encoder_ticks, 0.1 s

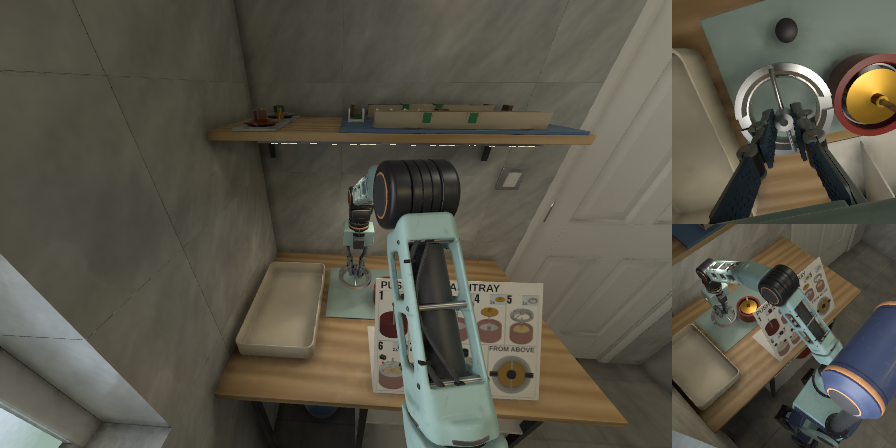R joints -1 38 0 82 1 59 8, 600 10 136, 1 1 -100, -12 -99 -1, 20. Torso joints 328. Base. Camera 10 128 687, 85 -7 -52, -8 -100 0
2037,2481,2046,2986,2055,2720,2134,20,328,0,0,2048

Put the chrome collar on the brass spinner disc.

2067,2435,2042,2982,2057,2771,2104,11,327,0,0,2048
